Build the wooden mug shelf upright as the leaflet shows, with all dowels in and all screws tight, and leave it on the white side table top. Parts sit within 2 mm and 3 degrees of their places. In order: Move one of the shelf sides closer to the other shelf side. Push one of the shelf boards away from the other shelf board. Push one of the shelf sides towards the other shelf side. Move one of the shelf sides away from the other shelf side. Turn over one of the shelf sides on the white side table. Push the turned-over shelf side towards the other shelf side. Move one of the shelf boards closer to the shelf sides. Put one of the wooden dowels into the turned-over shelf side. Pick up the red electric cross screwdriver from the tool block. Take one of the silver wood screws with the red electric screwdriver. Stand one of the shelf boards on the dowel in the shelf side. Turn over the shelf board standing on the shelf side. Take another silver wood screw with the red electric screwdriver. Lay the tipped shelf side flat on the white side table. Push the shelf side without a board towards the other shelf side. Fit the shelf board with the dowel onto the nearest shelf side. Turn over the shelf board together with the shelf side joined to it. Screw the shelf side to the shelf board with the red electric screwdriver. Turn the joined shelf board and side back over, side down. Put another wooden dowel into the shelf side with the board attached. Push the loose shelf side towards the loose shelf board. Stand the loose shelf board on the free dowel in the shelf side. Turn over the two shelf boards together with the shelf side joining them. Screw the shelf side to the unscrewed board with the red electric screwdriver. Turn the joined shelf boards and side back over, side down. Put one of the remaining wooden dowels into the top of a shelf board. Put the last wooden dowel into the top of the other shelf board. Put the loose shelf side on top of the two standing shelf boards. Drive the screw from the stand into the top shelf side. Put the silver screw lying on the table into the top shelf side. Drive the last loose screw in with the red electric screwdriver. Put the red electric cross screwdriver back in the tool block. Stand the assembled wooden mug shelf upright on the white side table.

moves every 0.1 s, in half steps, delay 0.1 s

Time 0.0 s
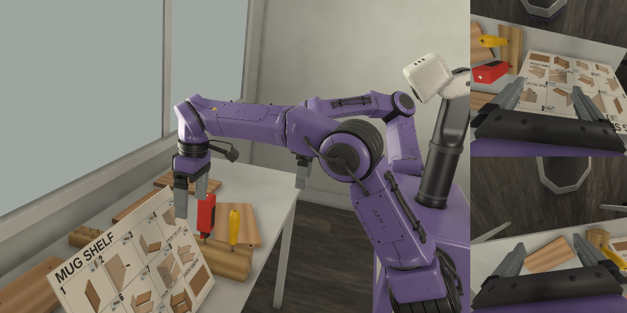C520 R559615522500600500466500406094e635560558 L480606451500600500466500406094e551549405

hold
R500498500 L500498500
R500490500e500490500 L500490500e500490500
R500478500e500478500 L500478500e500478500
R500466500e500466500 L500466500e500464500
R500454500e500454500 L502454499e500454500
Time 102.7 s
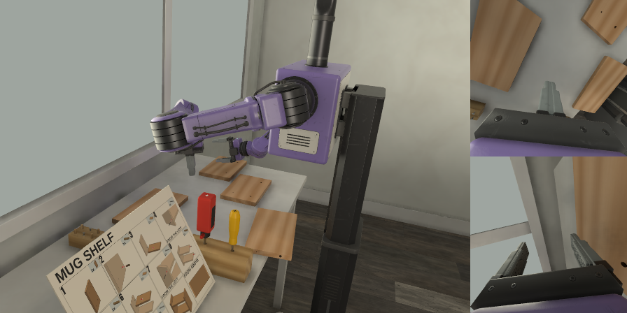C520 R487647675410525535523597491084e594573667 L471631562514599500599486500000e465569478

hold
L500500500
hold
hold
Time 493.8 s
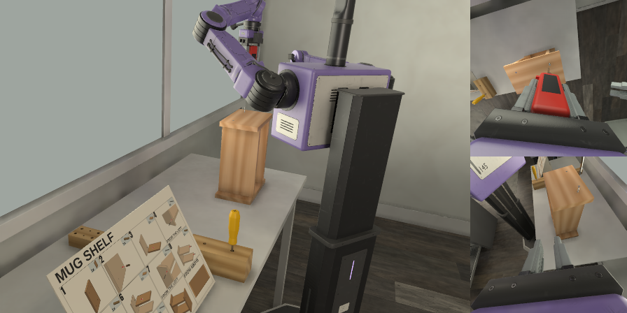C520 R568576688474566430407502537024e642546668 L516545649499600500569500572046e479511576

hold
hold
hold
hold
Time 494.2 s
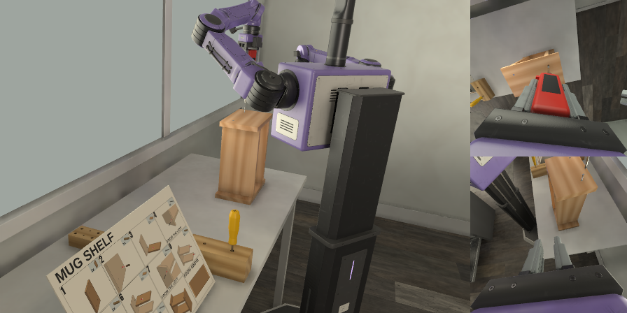C520 R573574692476572435407502537024e645543667 L516548650500600500569500572046e478512577

L501506498498500499500
L501514498
L501518498
L500516500
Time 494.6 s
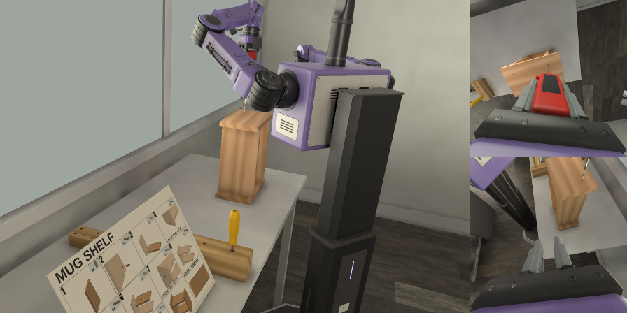C520 R573574692476572435407502537024e645543667 L516550649500600500569500572046e478513577

L500512500
L501508498
R501498498 L501506498
L501504498
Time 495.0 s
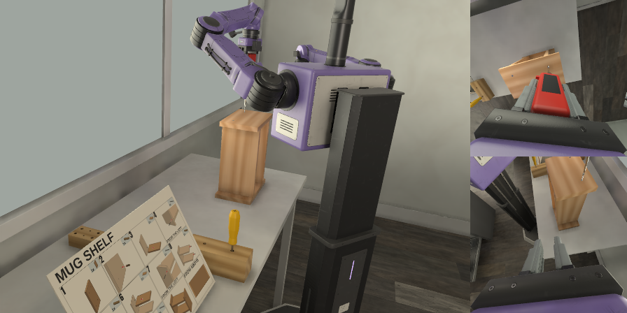C520 R573574692476572435407502537024e645543667 L516552650500600500569500572046e477514578

L501504498
hold
L501504498
hold
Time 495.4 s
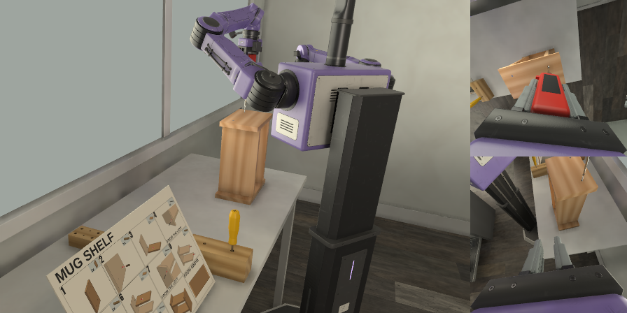C520 R573574691476572435407502537024e645543667 L516553649500600500569500572046e477515577

hold
hold
L499508502
L499514502
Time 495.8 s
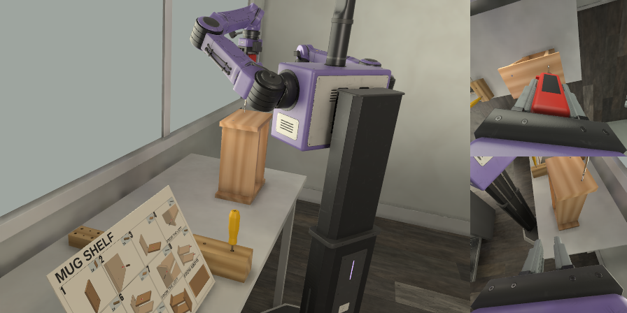C520 R573574691476572435407502537024e645543667 L516553649500600500569500572046e477515577

L500516500
L500514500
L498516499
hold
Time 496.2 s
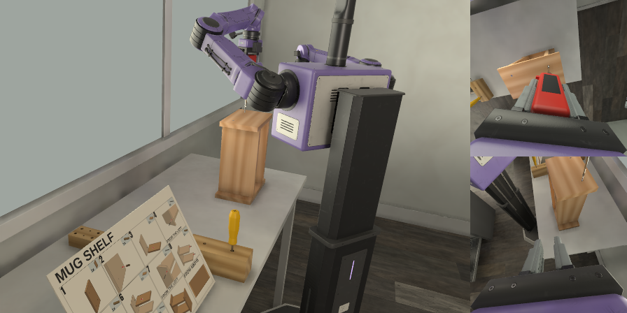C520 R573574691476572435407502537024e645543667 L516553649500600500569500572046e476515578

L496518502498500499500
L498518503
hold
L499520502
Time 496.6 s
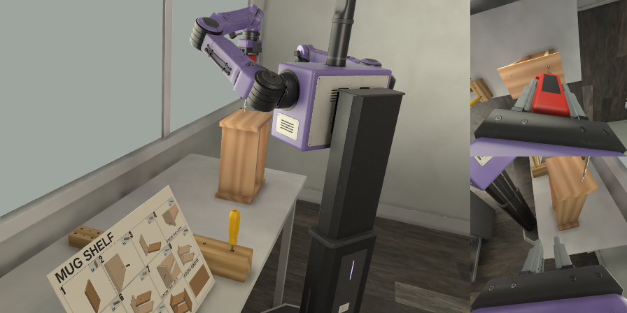C520 R573574691476572435407502537024e645543667 L516553649500600500569500573046e476515577

hold
hold
hold
hold
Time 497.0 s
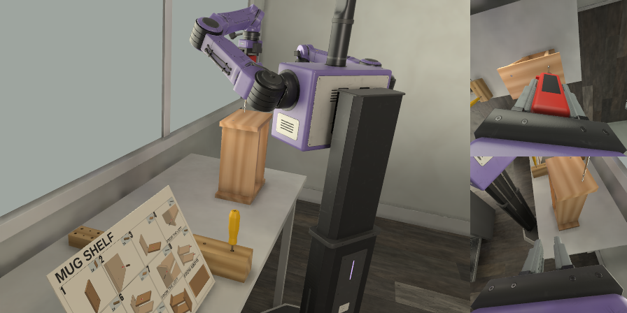C520 R573574691476572435407502537024e645543667 L516554649500600500569500573046e476515577

hold
hold
hold
hold
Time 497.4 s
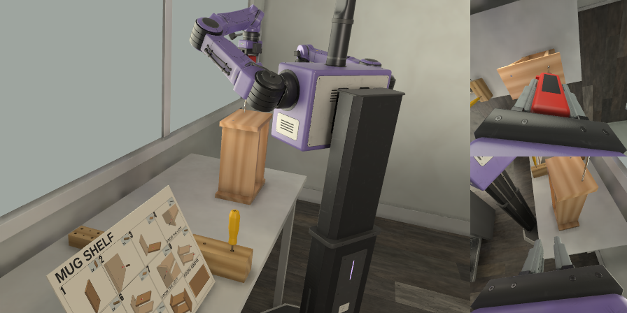C520 R573574691476572435407502537024e645543667 L516554649500600500569500573046e476516578

hold
L499514502
hold
hold
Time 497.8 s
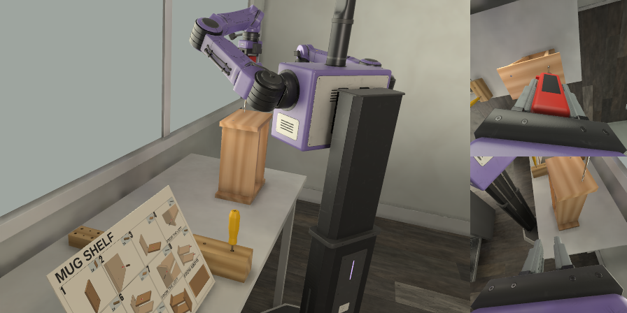C520 R573574691476572435407502537024e645543667 L516554649500600500569500573046e476516578

hold
hold
L499516502
L499522502
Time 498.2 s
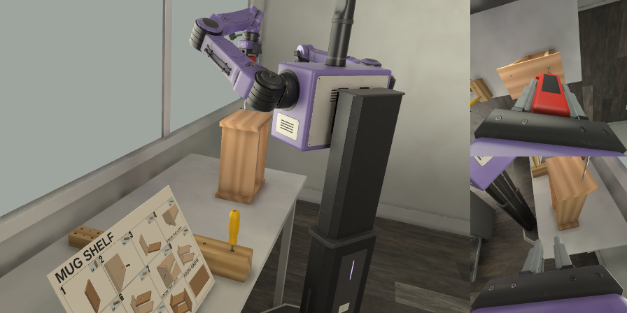C520 R573574691476572435407502537024e645543667 L516554649500600500569500573046e476516578

L499524502
L499526502
L499528502
hold
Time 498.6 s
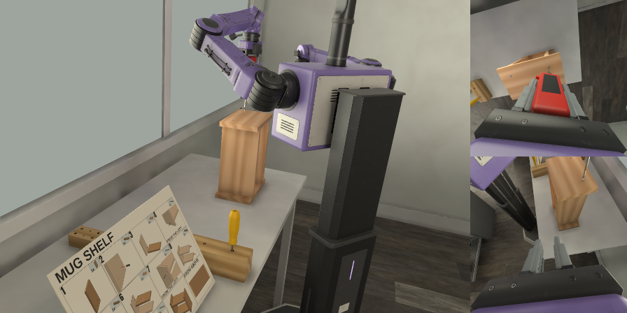C520 R574574691476572435407502537024e645543667 L516555649499600501568500573046e476516578

L498528503
L498530503
hold
hold
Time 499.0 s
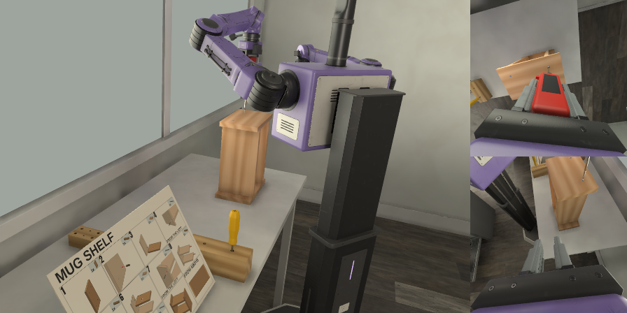C520 R574574691476572435407502537024e645543667 L516555649499600501568500573046e476516578

hold
L498528503
L498528503
L498528503
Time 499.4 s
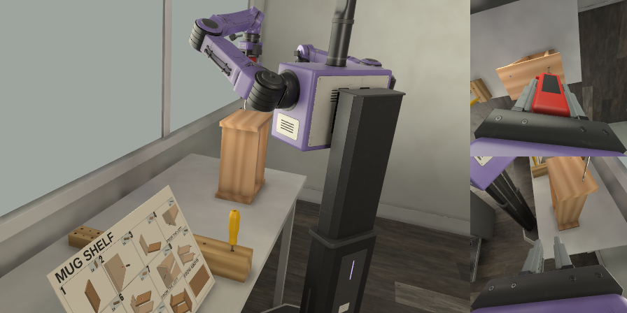C520 R574574691476572435407502537024e645543667 L516555649499600501568500573046e476516578

L498528503
L498528503
L498530503
hold
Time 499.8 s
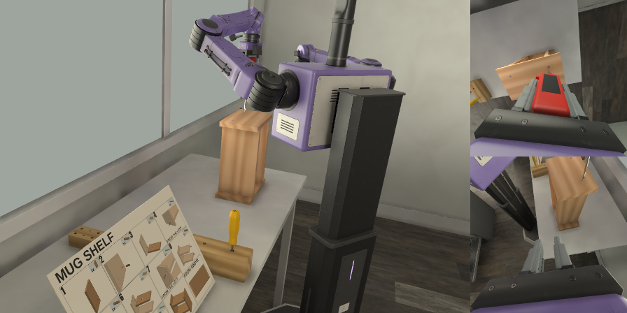C520 R574574691476572435407502537024e645543667 L516556649499600501568500573046e476516578

hold
hold
L498528503
L498528503
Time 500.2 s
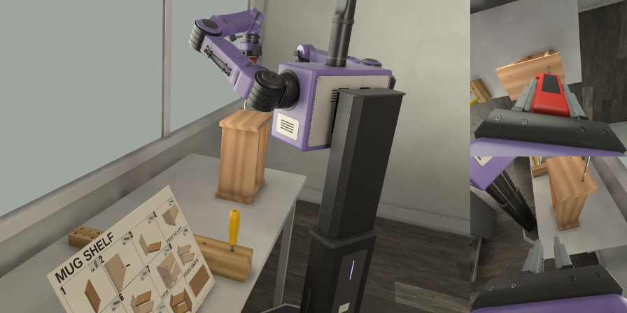C520 R574574691476572435407502537024e645543667 L516556649499600501568500573046e475517578

L498530503
hold
hold
hold
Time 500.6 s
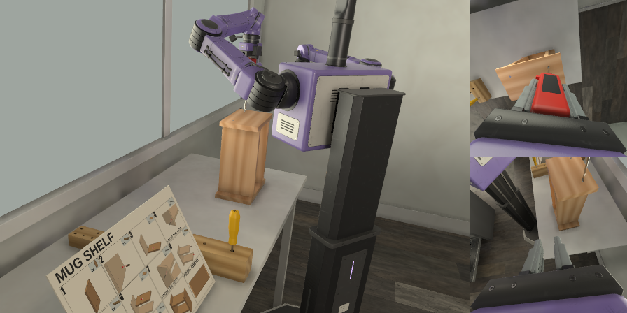C520 R574574691476572435407502537024e645543667 L516556649499600501568500573046e475517578

hold
L498528503
L498528503
L498528503
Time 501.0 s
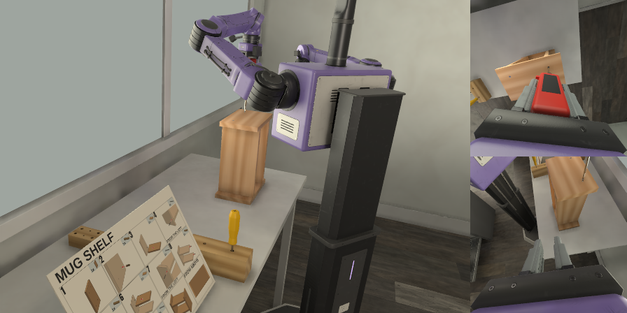C520 R574574691476572435407502537024e645543667 L516557649499600501568500573046e475517578

L498528503
L498530503
hold
hold
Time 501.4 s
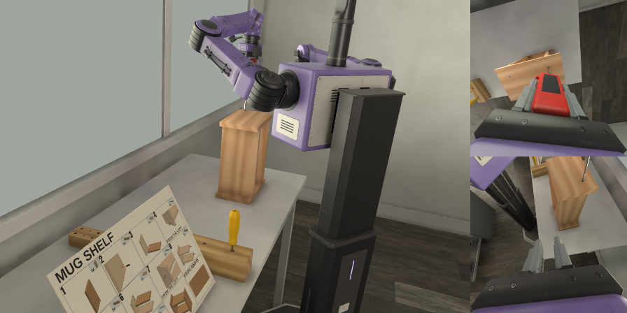C520 R574574691476572435407502537024e645543667 L516557649499600501568500573046e475517578

hold
hold
L498528503
L498530503
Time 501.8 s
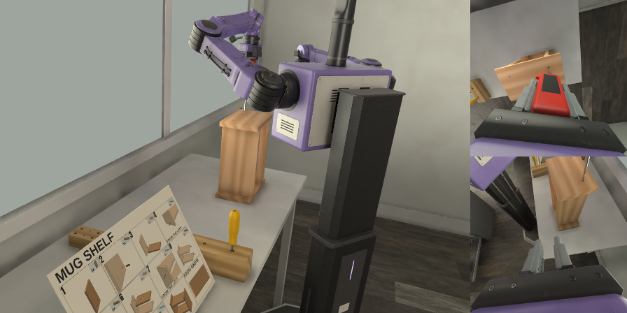C520 R574574691476572435407502537024e645543667 L516557649499600501568500574046e475517578

hold
hold
hold
hold
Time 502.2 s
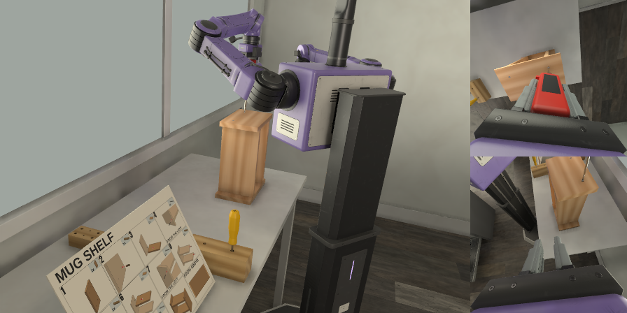C520 R574574691476572435407502537024e645543667 L516558649499600501568500574046e475517578

L498528503
L498530503
hold
hold
